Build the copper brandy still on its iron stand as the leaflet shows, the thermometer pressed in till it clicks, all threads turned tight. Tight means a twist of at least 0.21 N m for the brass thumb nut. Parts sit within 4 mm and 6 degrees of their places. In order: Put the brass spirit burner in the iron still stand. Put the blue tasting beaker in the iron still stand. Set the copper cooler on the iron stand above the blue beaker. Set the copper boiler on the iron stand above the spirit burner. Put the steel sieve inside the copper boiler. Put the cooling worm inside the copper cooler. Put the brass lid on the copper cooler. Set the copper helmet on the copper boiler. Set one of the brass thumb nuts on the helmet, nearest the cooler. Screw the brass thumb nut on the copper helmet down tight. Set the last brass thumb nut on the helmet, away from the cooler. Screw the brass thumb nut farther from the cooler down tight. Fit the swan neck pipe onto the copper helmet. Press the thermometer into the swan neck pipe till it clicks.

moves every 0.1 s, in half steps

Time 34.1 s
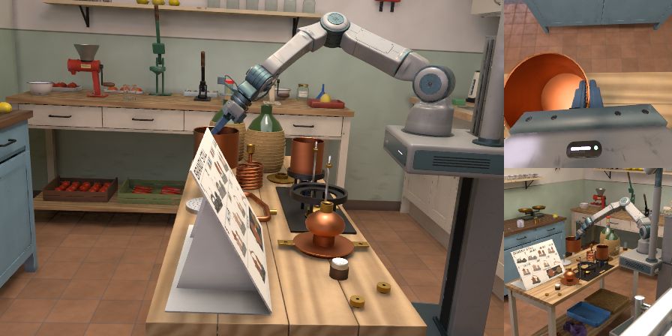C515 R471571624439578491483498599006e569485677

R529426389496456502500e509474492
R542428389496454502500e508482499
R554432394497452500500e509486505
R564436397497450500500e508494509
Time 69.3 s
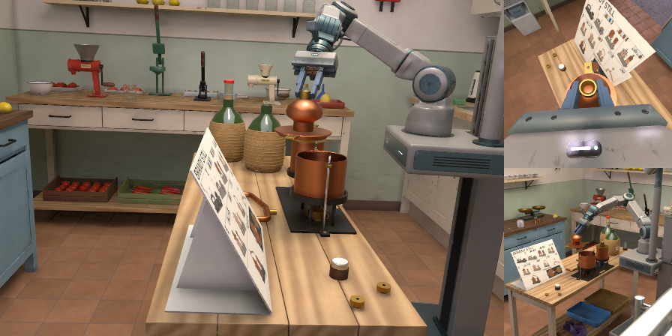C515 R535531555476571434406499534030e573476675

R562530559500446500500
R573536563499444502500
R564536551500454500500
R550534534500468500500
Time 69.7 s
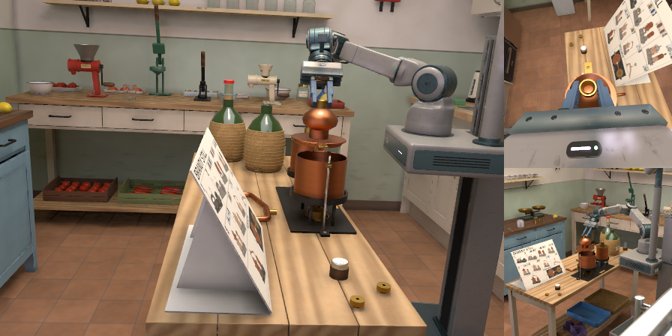C515 R549538567500571430400499499030e572499692

R528524516
R512508505500494497500
R503500500
R498500499500500500500
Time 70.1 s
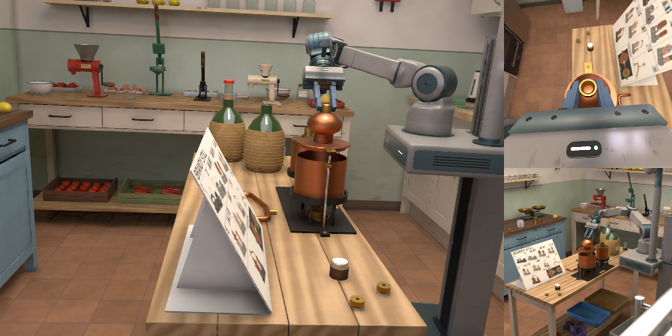C515 R551541567504571430400500494030e572504694

R500500500
R502498501
R502500501
R500514500498500499500
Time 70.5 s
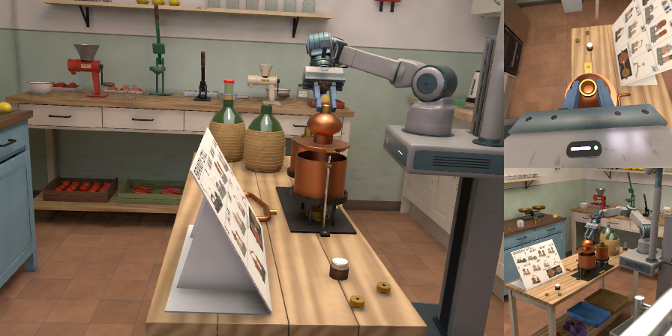C515 R551541567504571430400499494030e572503694

R500530500
R502532501
R502526501
R502518501
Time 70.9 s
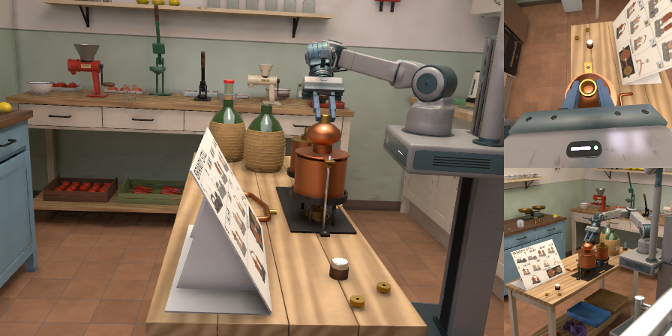C515 R551548567504571429400500494030e572507694

R500512500
R500506500
hold
R500500503
hold
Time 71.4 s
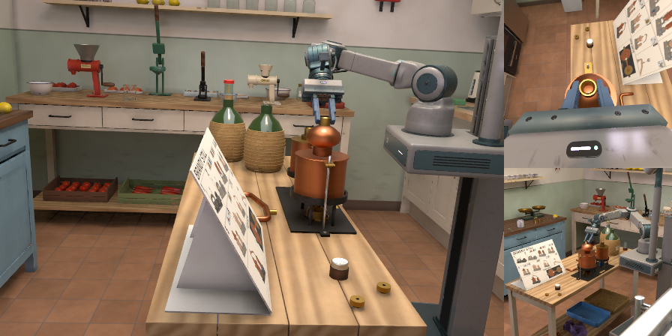C515 R551549567504571429400500494030e572507694

R500502500501500498513
R500500500
hold
hold
hold
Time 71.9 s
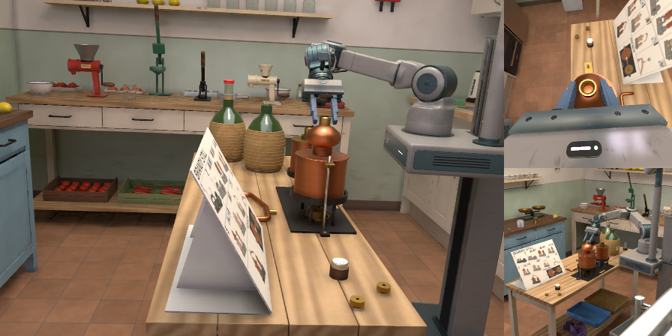C515 R551549568504571430400500494043e572507694

R501482493
R501466480500502500500
R502468460500504500500
R503482440500508500500e477464450
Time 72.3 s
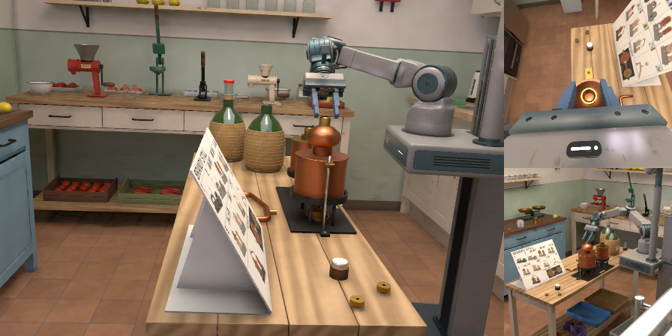C515 R551544563503571430400500496043e570503690

R503502414500512500500e467458426
R504520394499514502500e464450403
R506534386499516502500e466450387
R505542387500516500510e470460379
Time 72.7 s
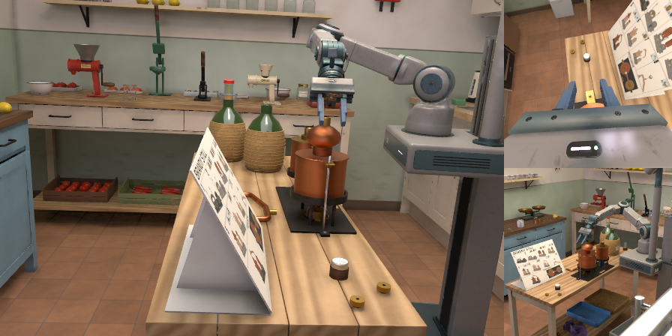C515 R552548542496571430400500506043e563493670

R505548390500516500500e474476375
R504552392500516500500e475498376
R504556392500516500500e477522380
R503558393499516502500e480540383
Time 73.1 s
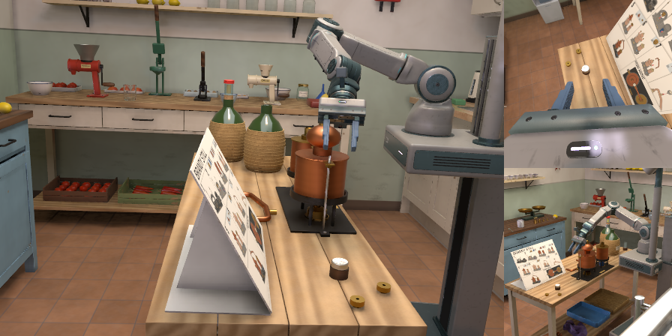C515 R553558518488571431401500517053e557492643

R504562394500514503500e485556386
R504564397502514501500e492564387
R503566399500516500500e501566389
R503568399499516502500e510570391
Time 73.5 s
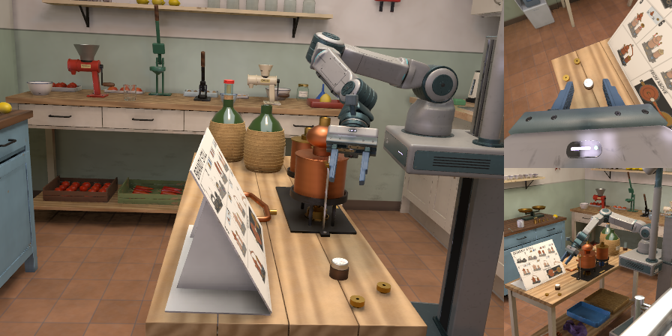C515 R554572496481571432404500527053e555505619

R505570400499514502500e518572393
R505574403502514501500e530568392
R504576404502514501500e538570397
R504580407500514500500
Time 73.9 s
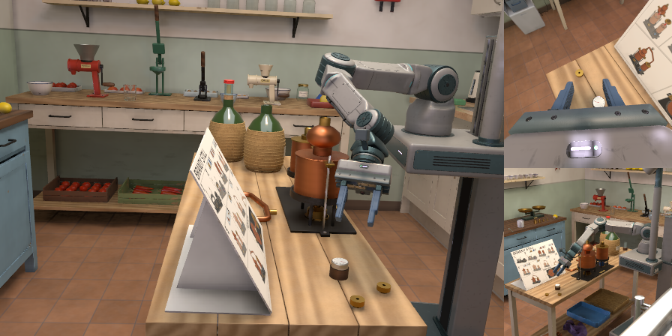C515 R555587474473571435407499537053e561519596

R503584414500512500500
R503582424499512502500
R502570447
R501554470500504500500
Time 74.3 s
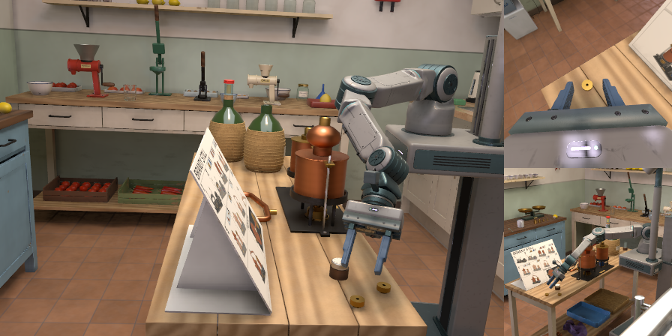C515 R556603457469571436410499543053e573533578

R498530490502504501500
hold
hold
hold
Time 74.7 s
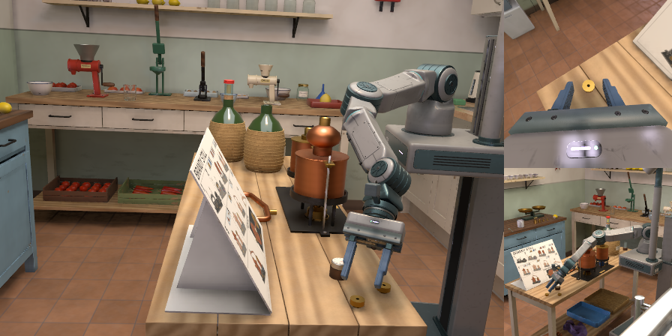C515 R556607456467571437411498545053e576535575

hold
R496518492498498499500
R493538484
R493544484
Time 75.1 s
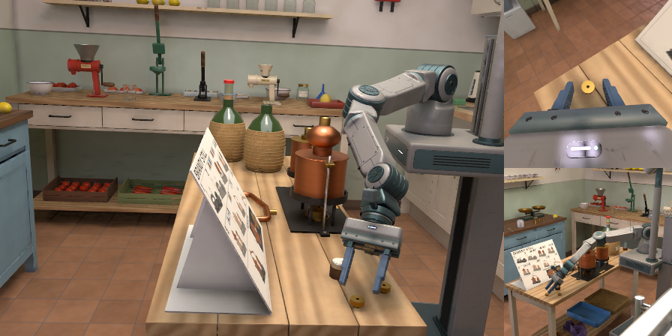C515 R555611454468571437410499544053e578539574

R495536488
R497520495
hold
hold
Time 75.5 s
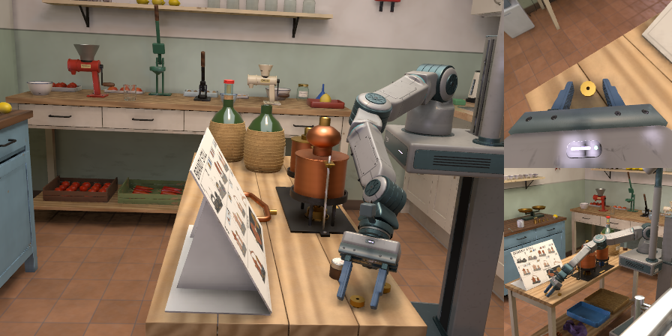C515 R554616452468571437410499544053e581542571

R499498502500500500460
R499500502500500500460
R500500500500500500460
hold
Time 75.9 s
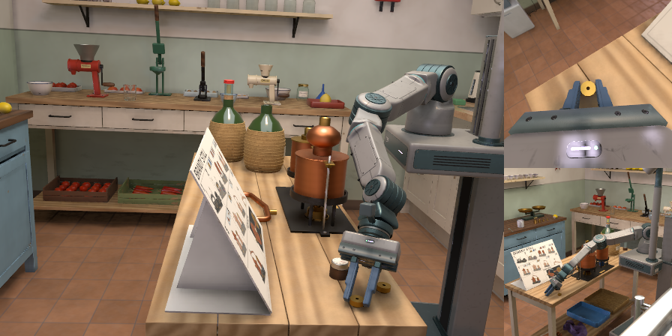C515 R554615452468571437410499544027e581542571

R500500500
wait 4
R506476508
R513450519
R528424541500498500500e444446552
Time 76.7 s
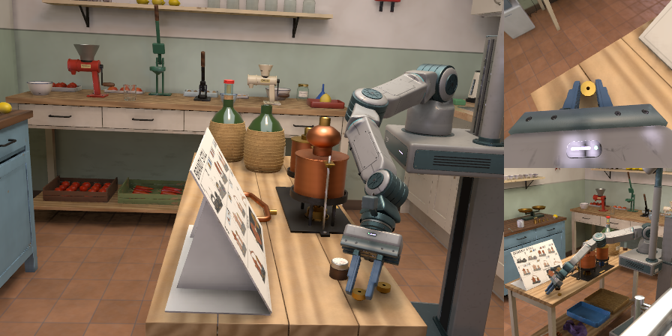C515 R555610454468570437410499544027e578538574

R543416564500496500500
R552414579500496500500
R552416587500496500500
R551420592501494498500
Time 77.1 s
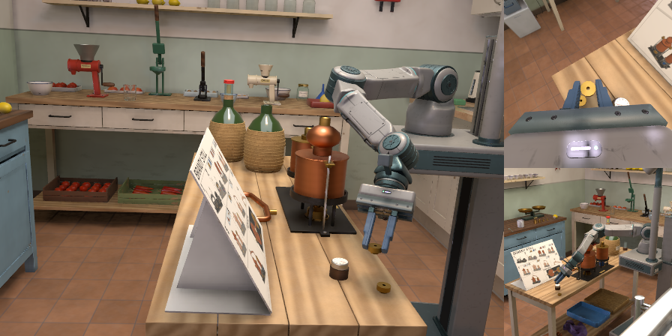C515 R565593470469570436409499542027e565524589

R549422595501494498500e461438582
R543424598501494498500e467444584
R538426602500494500500
R533428605500494500500
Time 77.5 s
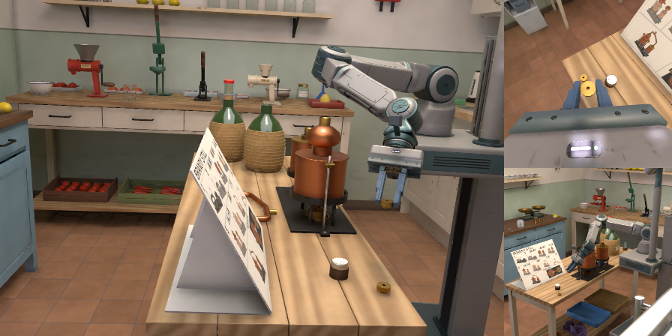C515 R575576491472570434408499538027e557511607

R529430607503494500500
R522430609503494500500e493434603
R515432611501494498500
R505434613500494500500
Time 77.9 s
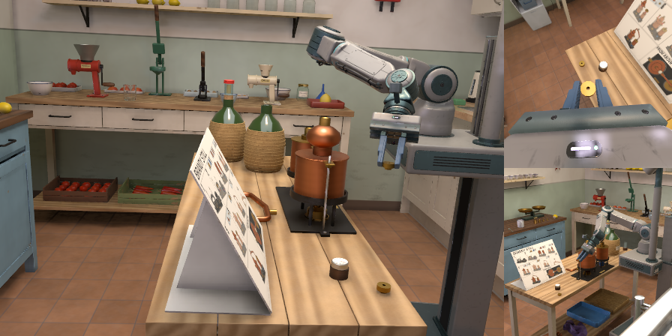C515 R579562515475571434406499534027e556496629

R497436614500494500500e521438634
R488442615501492498500e534444645
R478446617501492498500e550448650
R470450618500494500500e566454653
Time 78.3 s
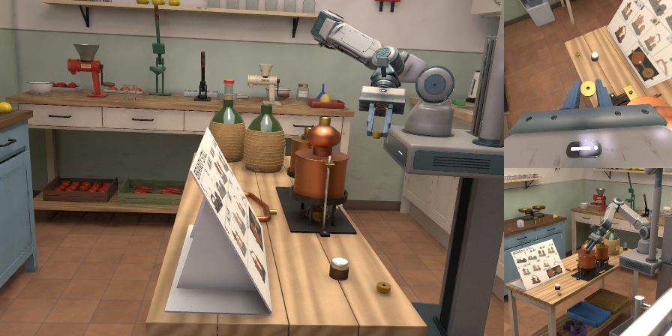C515 R577549540478571433405499530027e563484660

R464456616500494500500e578464650
R454466612500492500500e584480640
R446474609e580506629
R439488605498494499500e565542616
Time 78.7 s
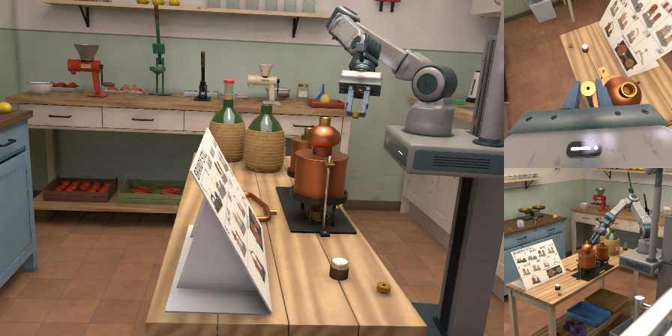C515 R568542565481571433403499526027e580480690

R436502600498494499500e551570602
R433522590500494500500e536584582
R441542578e527584561
R454562558502496501500e515574541
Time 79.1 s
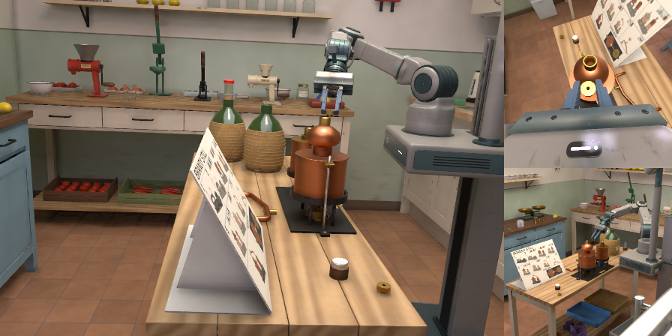C515 R555546584485571431402500522027e589497709

R467574540
R479572522
R490560510500500500500
R497534503
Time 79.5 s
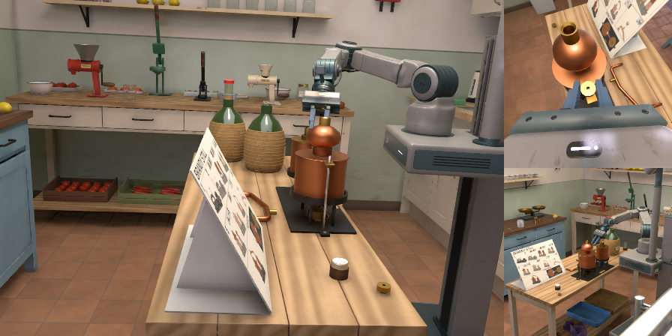C515 R550561590485571431402500520027e589507712

hold
hold
R500498500
hold
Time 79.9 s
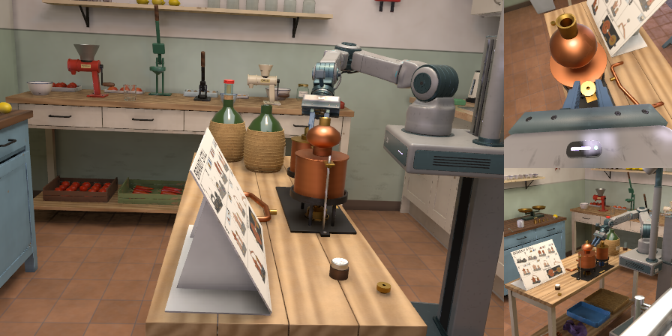C515 R550562591485571431402500520027e589508712

R498502499501500498500
R498506499503500500500
R498510499
R500512500
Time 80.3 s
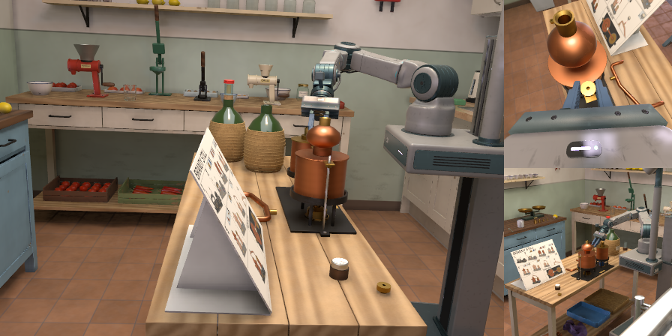C515 R549564590485572432402499520027e589508712

R500510500
R500508500
R500506500
R500506500501500498500
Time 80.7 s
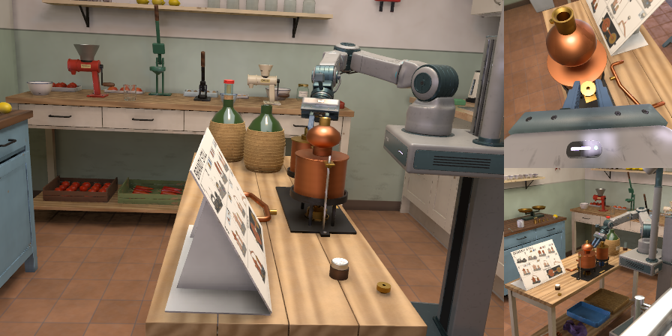C515 R549565590485572432402499520027e588508712

hold
hold
R502498501
R502492501
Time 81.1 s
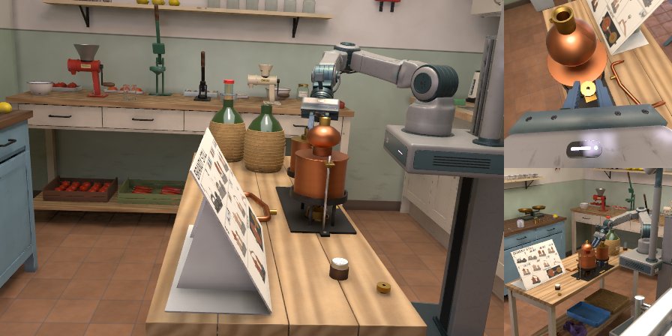C515 R549565590486572432402500520027e588508712

hold
R502496501
hold
hold
R501498498503500500500
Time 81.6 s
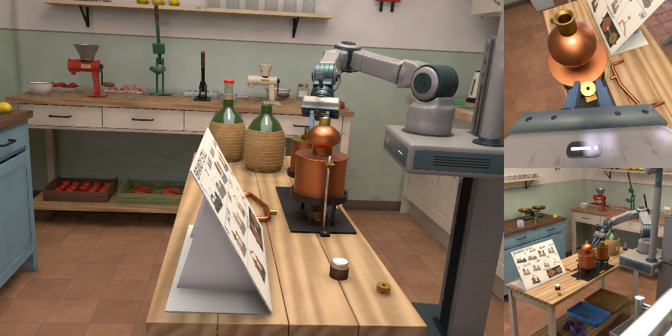C515 R550564591486572432402500520027e589507712

hold
R498502499e497504497
R500508500e499510502
R500510500e499508502
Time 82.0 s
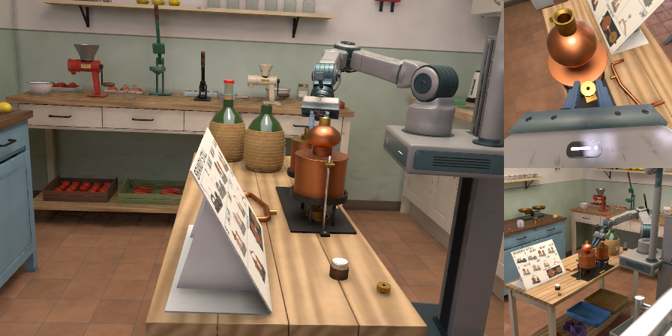C515 R550564590486573433402500520027e588507711

R500508500
hold
R500502500
hold
